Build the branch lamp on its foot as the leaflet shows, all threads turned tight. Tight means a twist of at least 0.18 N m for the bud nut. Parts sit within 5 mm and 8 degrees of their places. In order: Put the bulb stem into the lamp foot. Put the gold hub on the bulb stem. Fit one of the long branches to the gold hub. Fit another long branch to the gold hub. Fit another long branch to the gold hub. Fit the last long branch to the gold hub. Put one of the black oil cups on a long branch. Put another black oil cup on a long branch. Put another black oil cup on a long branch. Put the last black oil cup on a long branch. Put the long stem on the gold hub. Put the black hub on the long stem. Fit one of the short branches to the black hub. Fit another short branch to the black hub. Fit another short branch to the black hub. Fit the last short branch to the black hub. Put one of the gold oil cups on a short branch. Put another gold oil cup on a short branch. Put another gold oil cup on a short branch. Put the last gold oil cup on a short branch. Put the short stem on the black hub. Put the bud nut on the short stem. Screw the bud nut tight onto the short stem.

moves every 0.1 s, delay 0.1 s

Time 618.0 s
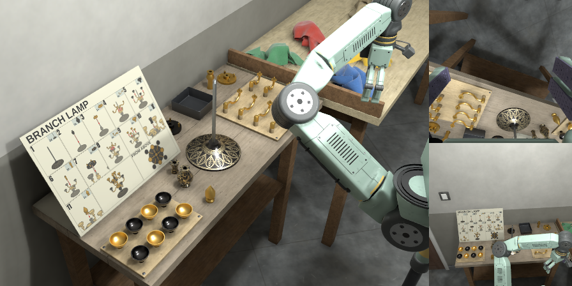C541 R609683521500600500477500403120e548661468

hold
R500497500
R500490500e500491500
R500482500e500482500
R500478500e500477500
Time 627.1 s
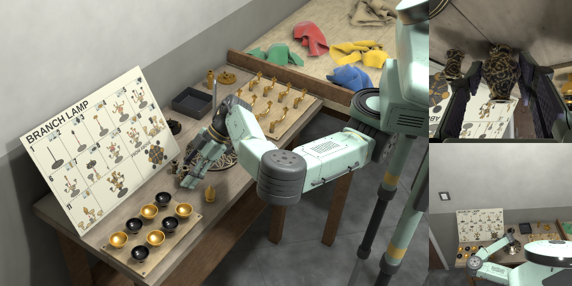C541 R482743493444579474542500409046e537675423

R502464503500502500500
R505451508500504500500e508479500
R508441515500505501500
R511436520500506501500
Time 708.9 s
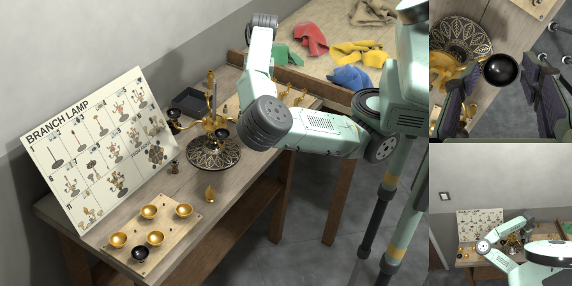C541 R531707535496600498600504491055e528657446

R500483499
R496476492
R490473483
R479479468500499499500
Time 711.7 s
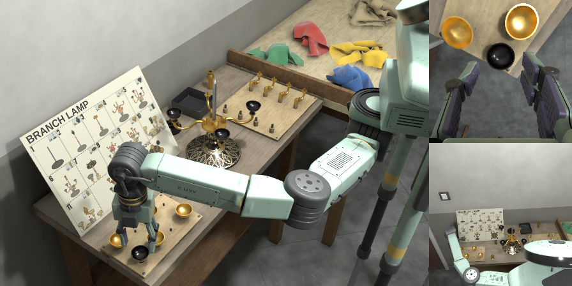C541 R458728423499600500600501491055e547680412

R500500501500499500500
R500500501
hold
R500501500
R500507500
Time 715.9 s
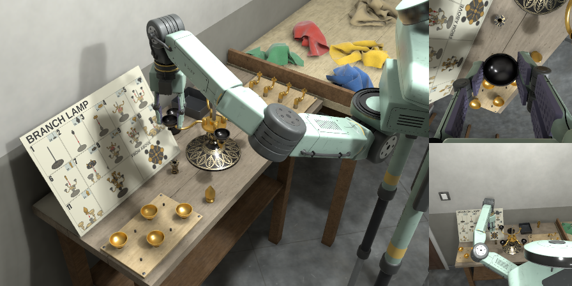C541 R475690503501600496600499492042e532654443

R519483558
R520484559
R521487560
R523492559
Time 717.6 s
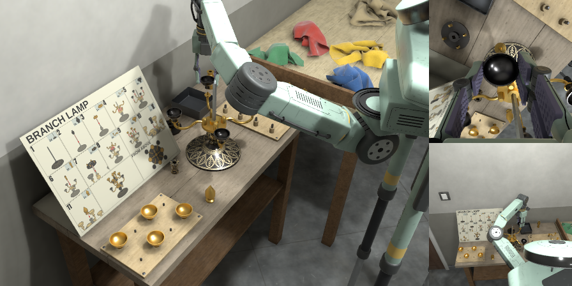C541 R497699556501600496600499492042e522653473

R500504503
R500505503
R500505503
R500505503
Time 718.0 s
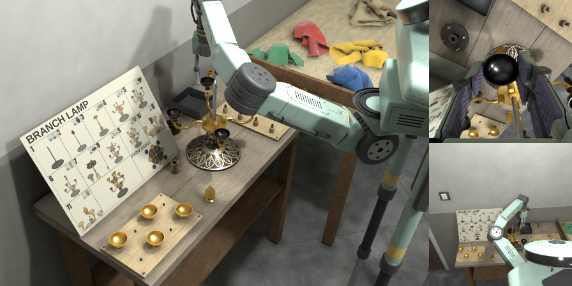C541 R497701557501600496600499492042e522654474

R500505503
R500505503
R500505502
R500505501
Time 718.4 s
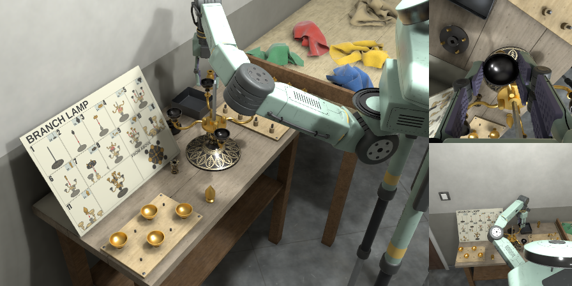C541 R497703559501600496600499492042e521655475

R500505500
R500505499
R500505499
R500505500
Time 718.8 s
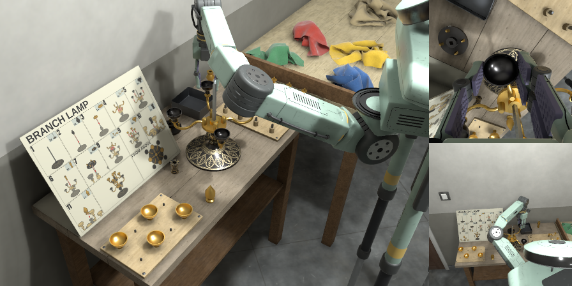C541 R497705558501600496600499492042e521656475

R500505500
R500504500
hold
R500500500
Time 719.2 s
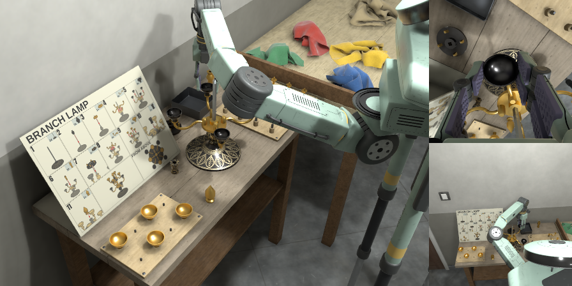C541 R497707558501600496600499492041e521657474

hold
R500500500499500500514
hold
hold
hold
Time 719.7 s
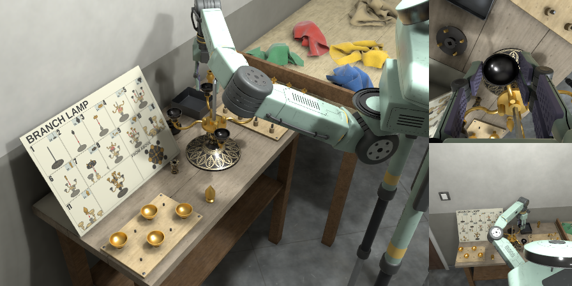C541 R497707558501600495600499492049e521657475

hold
hold
R500499500
R500493500
R500486501500501500500
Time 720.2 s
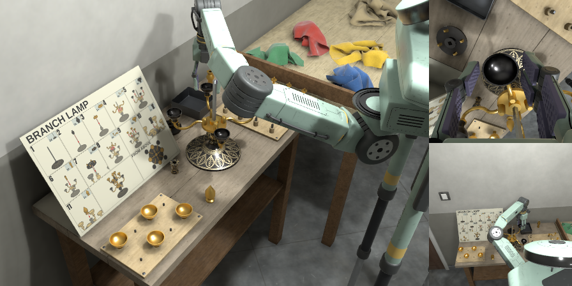C541 R497706558501600495600499492055e521657475

R502482506498506500500
R503483512495512501500
R506491527492520502500
R510500542489526503497
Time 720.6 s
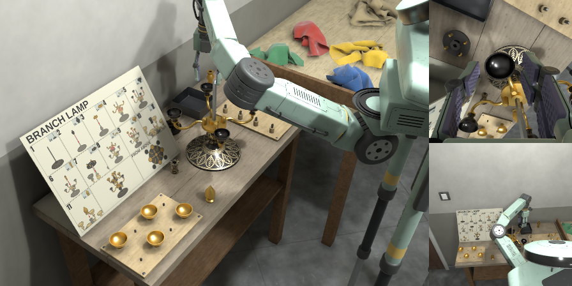C541 R497699562499600491598499480055e522654480

R513509552488528505500
R514514558488529507495
R513518559489529508500
R513521560491529509500
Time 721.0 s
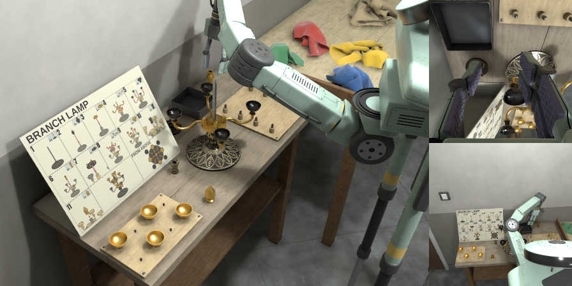C541 R503703584486596477582499443050e524655505

R512523558492529510500
R512524557493529510500
R509524553494527510500
R507525549496526510500
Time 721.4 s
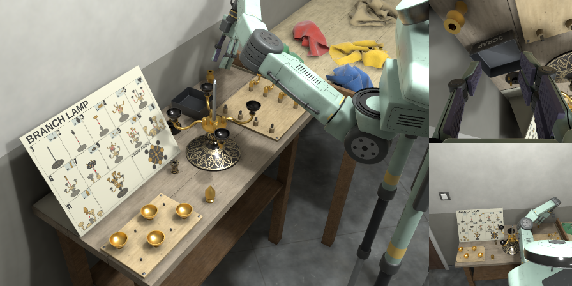C541 R509714610461589477548498412050e536663534

R504523538497523510500
R501520527498519508500
R498517516500514506500
R496513507500510504500
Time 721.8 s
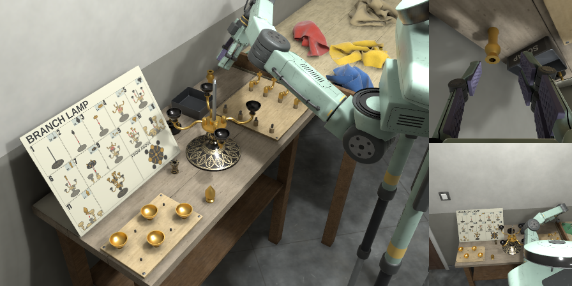C541 R510722623446583487522499402050e539667541

R497507502
R499503501501502501500
hold
hold
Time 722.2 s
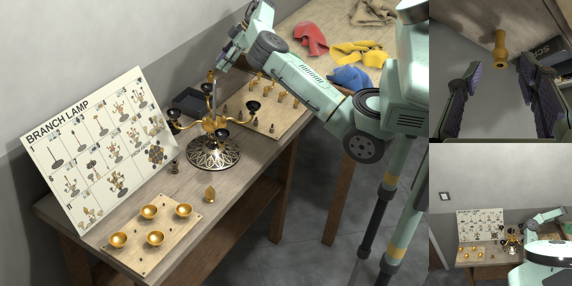C541 R509724624443582490517500402050e538667540

R496505499
R491512499
R487517498
R486518498
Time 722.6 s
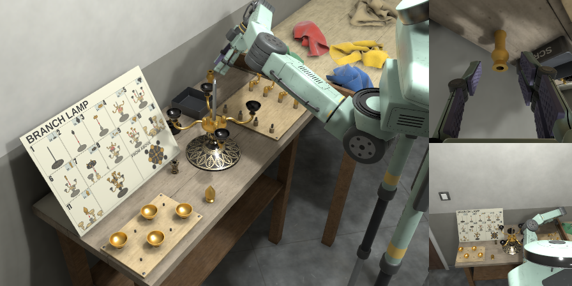C541 R506728623443582490517500402050e538668540

R486519497
R486519497
R489515498
R492511499
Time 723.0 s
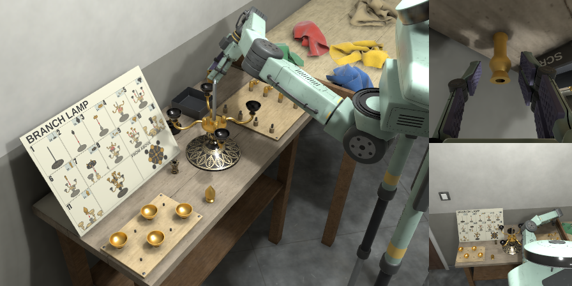C541 R500736622443582490518500402050e535673539

R496506500
hold
R501500500
R501500500500500499466
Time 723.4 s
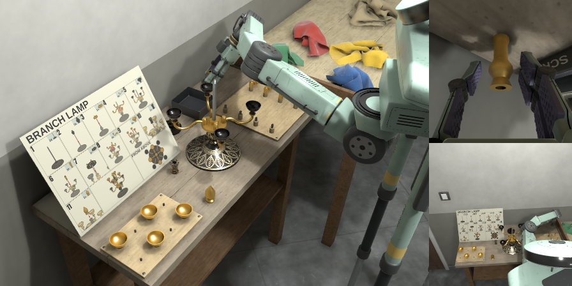C541 R499737622443582490517500402050e535674539

hold
hold
hold
hold
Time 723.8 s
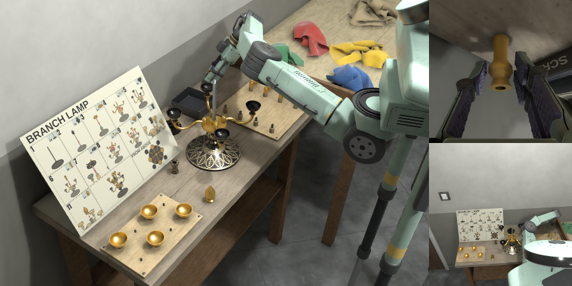C541 R499737622444582490517500402032e535674539

hold
hold
hold
hold
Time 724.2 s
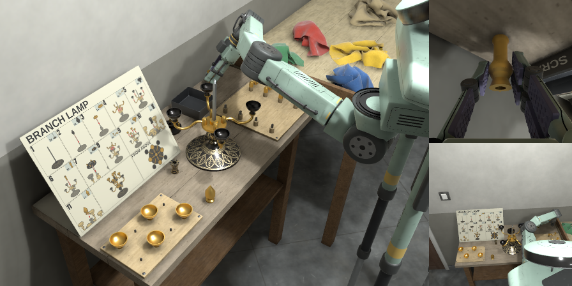C541 R499737622444582490517500402029e535674539

hold
R500491500
R500481498
R500471490500502501500
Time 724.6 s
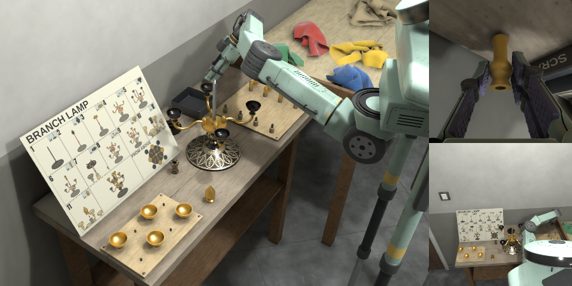C541 R499735622444582490517500402029e535673539

R501465479500504501500
R501459465500504500500
R502456456500504499500e481475450
R502456450499505499500e478486445
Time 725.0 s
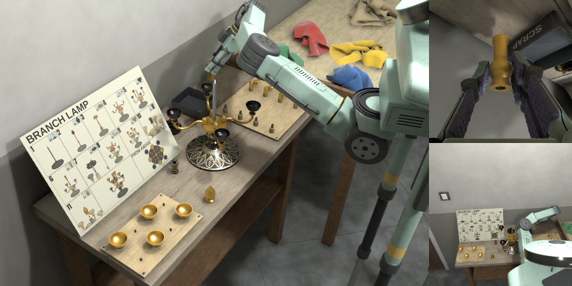C541 R500720611443582493512500401028e531663528

R502457447499505500500e482487443
R502458446499504500500e489482443
R503458446499504500500e491489444
R503459446499504500500e493493445
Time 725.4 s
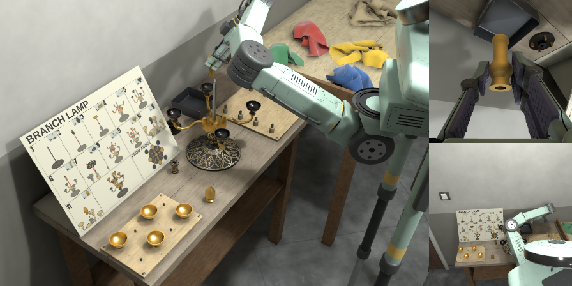C541 R501703590442582498505500400028e524656505

R502460444499504499500
R502460444499505499500
R503461444499505500500
R503463444500504500500
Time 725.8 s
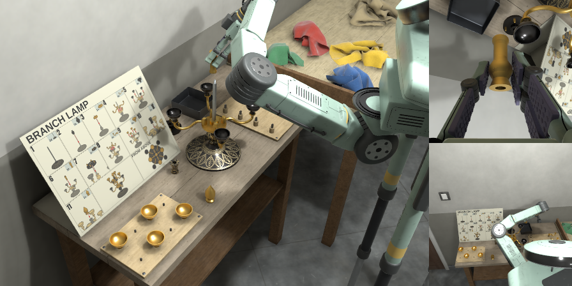C541 R502686567443582502497500400028e523652480

R502464444500504500500e512499446
R502466446499505500500e512504451
R502471450499505500500e517500453
R502477456499504500500e518499458
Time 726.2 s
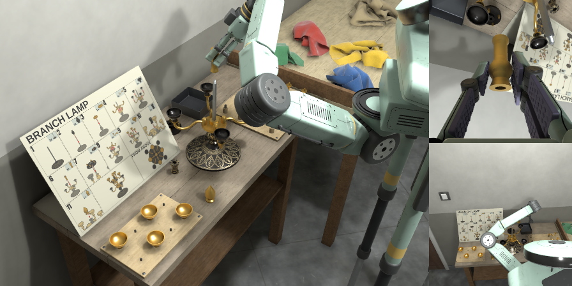C541 R503671544443582506490500401028e527650458

R502483463500504500500e514503467
R501493474500503499500
R500501484500503499500
hold
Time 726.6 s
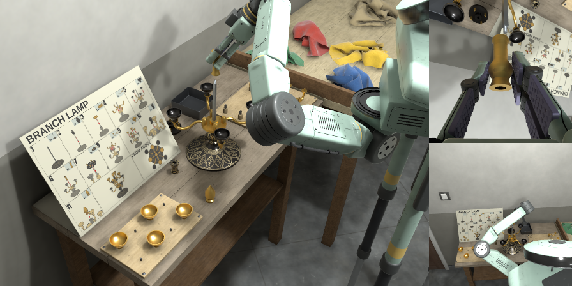C541 R503666530443582509484500401028e533652443

R500500498
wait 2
R500500500
R500502500
R499504500499500500500
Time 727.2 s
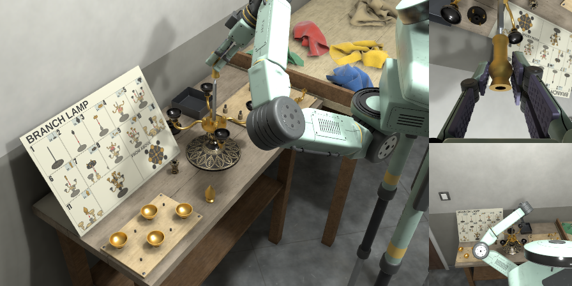C541 R503667529444582510483500401028e533653441

R499506500
R500506501
R500505501
R500504500
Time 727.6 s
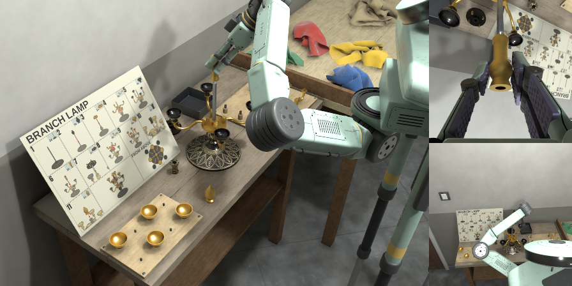C541 R503669529444582509483499401028e533654440

R500505500
R500505500
R500505500
R500505500
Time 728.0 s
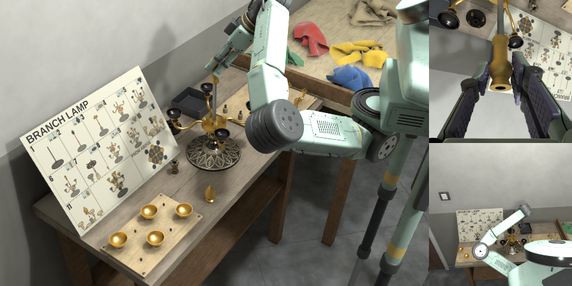C541 R503671529444582509483499401028e533655440

R500505499
R500505499
R500506500
R501505500
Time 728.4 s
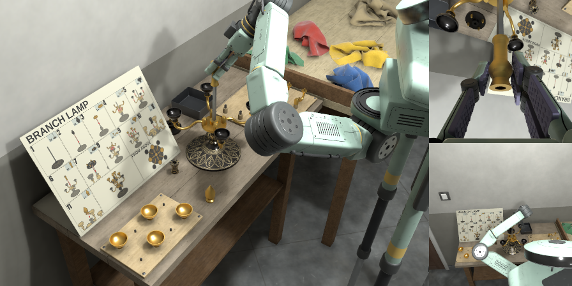C541 R503674529444582509483499401028e533656439

hold
R500500500
hold
hold
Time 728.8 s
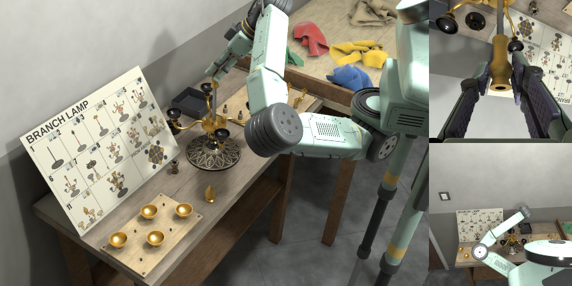C541 R503675529444582509483499401028e532657439

R501507500
R501515500
R500522500
R500526500
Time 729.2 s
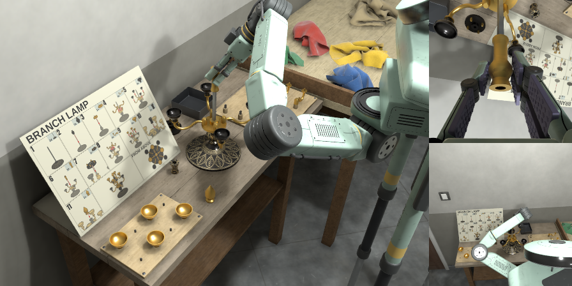C541 R503679529444582509483499401028e532658439

R500529500
R500528500
R501528500e496516496
R501528500
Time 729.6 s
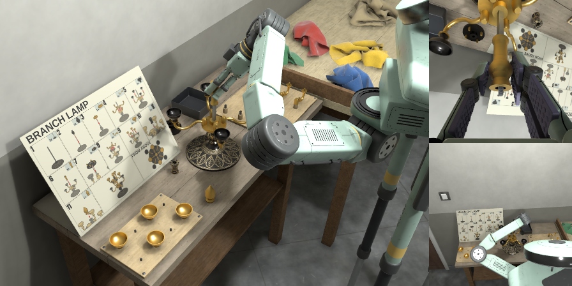C541 R503693529443582509483499401028e531665436

R500527500
R500524500
R501520500
R501514500
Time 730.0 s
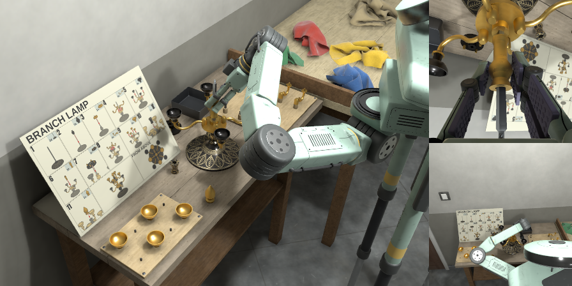C541 R503704529443582509483499401028e530669435

R500506499
hold
hold
R500500500
R500500500500500500510
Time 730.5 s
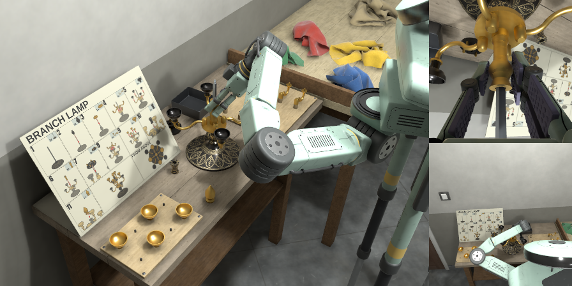C541 R503705529444582509483499401028e530670435

hold
hold
hold
R501499500
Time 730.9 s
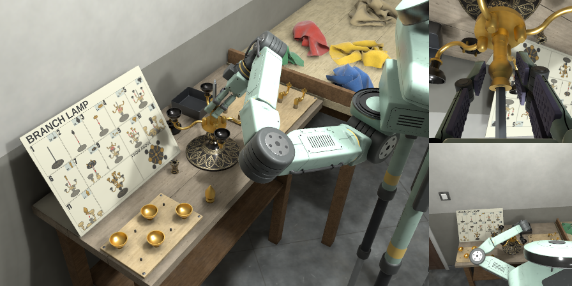C541 R503705529444582509483499401039e530670435

R505493499
R510484498
R516472497
R519462496
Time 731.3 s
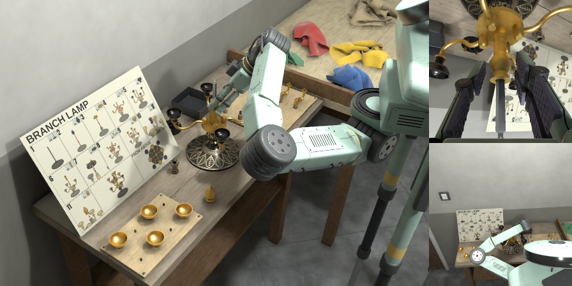C541 R506701528443582509483499401039e530668435

R513449496501496500500e506476507
R501440498502491500508e505471512
R482440503505487499500
R465447509507483499530
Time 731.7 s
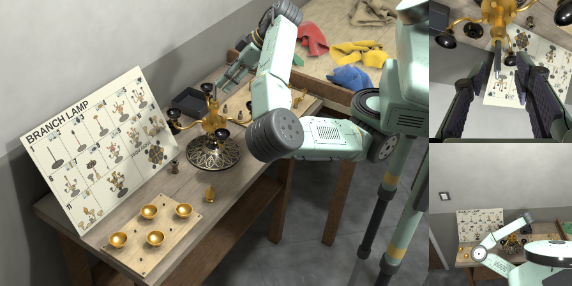C541 R507676528443582506494503400044e533655439

R451465516509480496500
R444486523510479493536
R443509528510479489500e479503541
R447527531509480485522
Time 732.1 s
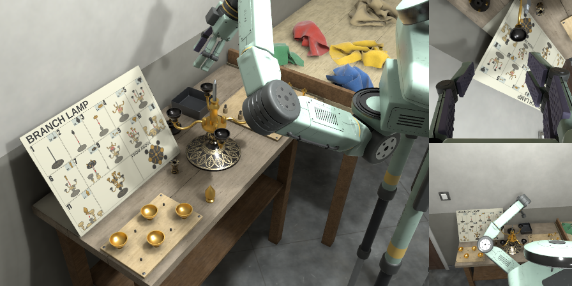C541 R486668536452588501524515404077e529650454

R457544531508483483500
R465553529506485483500
R474559526504487484500
R480562524503488485500
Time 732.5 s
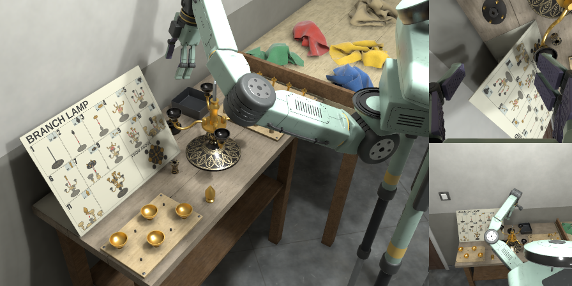C541 R472685547473596500547513413090e521657467

R484567521502489486500
R488569519502491487500
R492567515502493489500
R495561511501494492500
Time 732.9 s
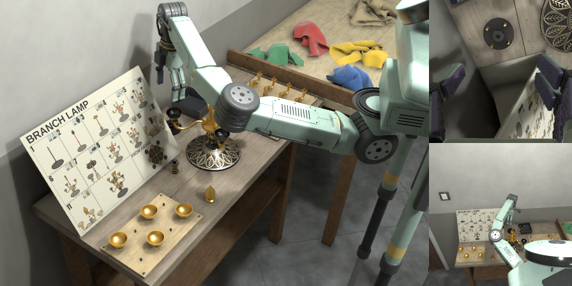C541 R466715557495600501562503422090e514675481

R497552507500496496500e494532507
R499542504500499498500e496524503
R500530502500500499500e498517500
R501520500e499510498
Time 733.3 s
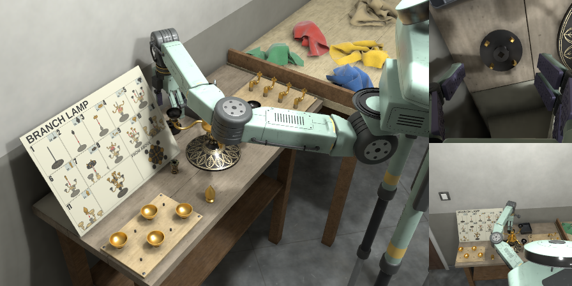C541 R465733559500600500565500424090e513684483

R501510500
hold
hold
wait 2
R500506500
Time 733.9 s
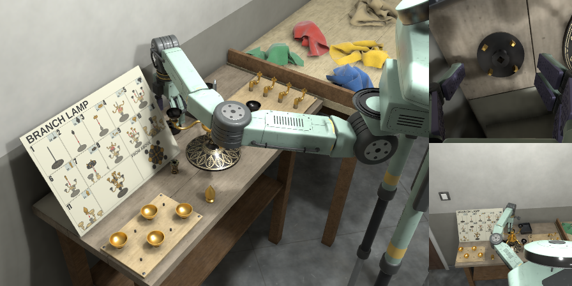C541 R466736559500600500565500424090e512686482

R500514500
R501520500
R501521500
R500519500
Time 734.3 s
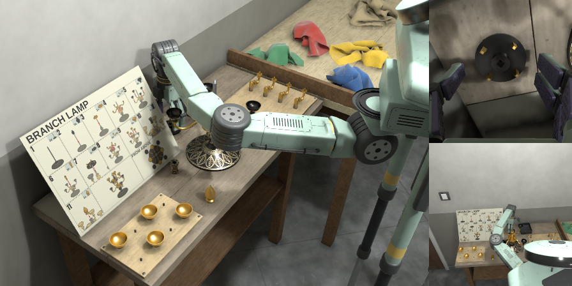C541 R466742559500600500565500424090e512690481

R500514500
R500507500
hold
R500500500
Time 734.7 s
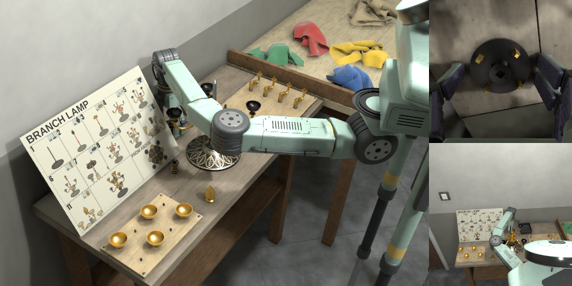C541 R466747559500600500565500424090e512692481

R500500500500500501473
hold
hold
hold
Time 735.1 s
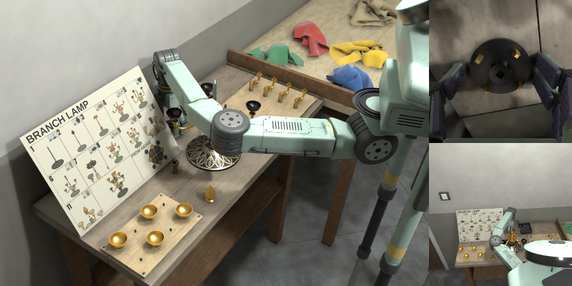C541 R466747558499600500565501424084e512692481

hold
hold
hold
hold
